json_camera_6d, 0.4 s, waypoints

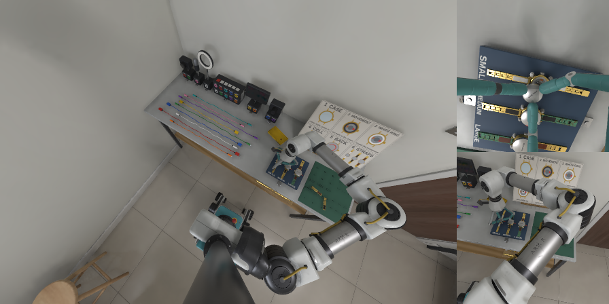R 320 72 967, 0 36 93, 76 -61 23, 21, tips 0 -15 167, 15 8 167, -17 10 166. Base. Camera 951, -1 -36 -93
{"arm": {"position": [0.320, 0.072, 0.967], "rotation": [-0.654, -0.705, 0.276, 0.757, -0.611, 0.232], "gripper": 0.021, "thumb": [0.000, -0.015, 0.167], "index": [0.015, 0.008, 0.167], "middle": [-0.017, 0.010, 0.166]}, "base": [0.000, 0.000, 0.000]}

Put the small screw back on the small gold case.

{"arm": {"position": [0.319, 0.067, 0.986], "rotation": [-0.876, -0.450, 0.172, 0.482, -0.820, 0.309], "gripper": 0.007, "thumb": [0.000, -0.007, 0.163], "index": [0.004, 0.003, 0.161], "middle": [-0.005, 0.003, 0.160]}, "base": [0.000, 0.000, 0.000]}
